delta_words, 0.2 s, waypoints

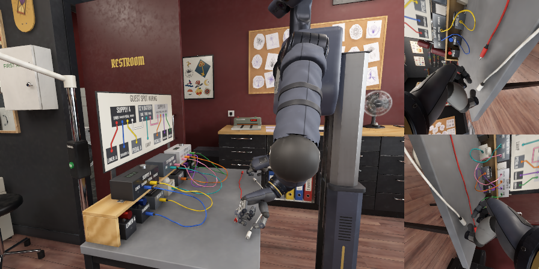R 270 405 1105, -11 80 59, -99 -7 -10, 7, tips 18 31 107, 18 63 108, 6 43 74, -10 41 66, -22 39 60. L 136 405 631, -30 80 -53, 91 7 -41, 8, tips 18 -30 107, 18 -64 108, 7 -43 74, -10 -40 66, -21 -39 59. Base. Camera 435, 0 16 99, 100 3 0

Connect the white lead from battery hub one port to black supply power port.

R down 11 near 2 open 1t500500500i500500500m500500500r500500500l500500500 L right 1 down 10 away 1 cw 1 open 1t500500500i500500500m500500500r500500500l500500500 B500500500
